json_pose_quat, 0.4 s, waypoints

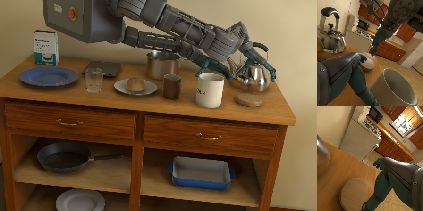R 649 -362 1032, -6 -5 -100, 52 -85 1, 96, tips 15 -31 112, 21 124 112, 4 125 113, -13 125 109. L 548 -216 1010, -49 -70 -52, -82 58 -1, 96, tips 15 31 112, 21 -124 112, 4 -125 113, -13 -126 109. Base. Camera -844 -1309 1595, 64 66 -39, 74 -67 8
{"right": {"position": [0.649, -0.362, 1.032], "rotation": [0.016, 0.962, 0.272, -0.037], "gripper": 0.096, "thumb": [0.015, -0.031, 0.112], "index": [0.021, 0.124, 0.112], "middle": [0.004, 0.125, 0.113], "ring": [-0.013, 0.125, 0.109]}, "left": {"position": [0.548, -0.216, 1.010], "rotation": [0.435, 0.400, -0.774, 0.229], "gripper": 0.096, "thumb": [0.015, 0.031, 0.112], "index": [0.021, -0.124, 0.112], "middle": [0.004, -0.125, 0.113], "ring": [-0.013, -0.126, 0.109]}, "base": [0.000, 0.000, 0.000]}

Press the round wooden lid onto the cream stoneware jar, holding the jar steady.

{"right": {"position": [0.654, -0.351, 1.030], "rotation": [0.032, 0.961, 0.270, -0.052], "middle": [0.004, 0.125, 0.114]}, "left": {"thumb": [0.015, 0.032, 0.111], "middle": [0.004, -0.124, 0.113]}}
